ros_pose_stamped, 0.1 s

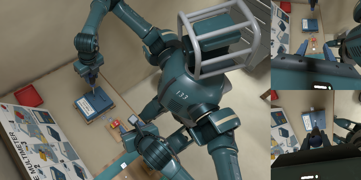R 402 -190 244, -1 1 -100, -94 -33 0, 33. L 347 91 297, 1 -71 -71, -100 0 -1, 52. Base. Camera 496 311 970, -29 -44 -85, -91 41 10
right_pose: {position: {x: 0.4023, y: -0.1896, z: 0.2437}, orientation: {x: -0.816, y: 0.578, z: 0.005, w: 0.003}}
right_gripper: {position: 0.0329}
left_pose: {position: {x: 0.3472, y: 0.0913, z: 0.2967}, orientation: {x: 0.654, y: -0.653, z: 0.272, w: 0.268}}
left_gripper: {position: 0.0516}
base: {forward: 0.0000, left: 0.0000, turn_left: 0.000}

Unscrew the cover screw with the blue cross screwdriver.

right_pose: {position: {x: 0.4065, y: -0.1897, z: 0.2250}, orientation: {x: -0.816, y: 0.578, z: 0.006, w: 0.003}}
right_gripper: {position: 0.0003}
left_pose: {position: {x: 0.3469, y: 0.0913, z: 0.2968}, orientation: {x: 0.654, y: -0.653, z: 0.272, w: 0.268}}
base: {forward: -0.0001, left: 0.0000, turn_left: 0.000}
